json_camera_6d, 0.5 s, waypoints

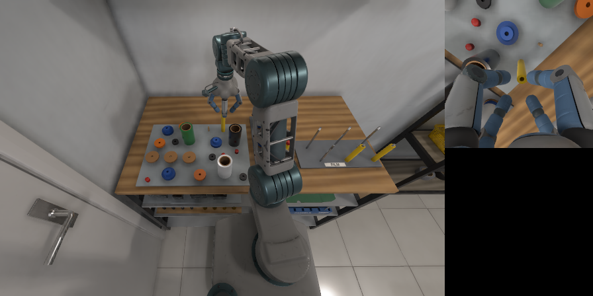R 11 -170 768, 0 58 82, 3 -82 58, 42, tips 0 -31 157, 30 0 158, 0 30 157, -30 0 158. Base. Head 2 55. Camera 687, 0 -57 -82
{"arm": {"position": [0.011, -0.170, 0.768], "rotation": [-1.000, -0.024, 0.019, 0.031, -0.817, 0.575], "gripper": 0.042, "thumb": [0.000, -0.031, 0.157], "index": [0.030, 0.000, 0.158], "middle": [0.000, 0.030, 0.157], "ring": [-0.030, 0.000, 0.158]}, "base": [0.000, 0.000, 0.000], "head": [0.033, 0.960]}

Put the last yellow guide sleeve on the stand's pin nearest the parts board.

{"arm": {"position": [0.003, -0.171, 0.771], "rotation": [-1.000, -0.025, 0.013, 0.028, -0.821, 0.571], "gripper": 0.042, "thumb": [0.000, -0.032, 0.157], "index": [0.031, 0.000, 0.157], "middle": [0.000, 0.031, 0.157], "ring": [-0.031, 0.000, 0.158]}, "base": [0.000, 0.000, 0.000], "head": [0.033, 0.960]}
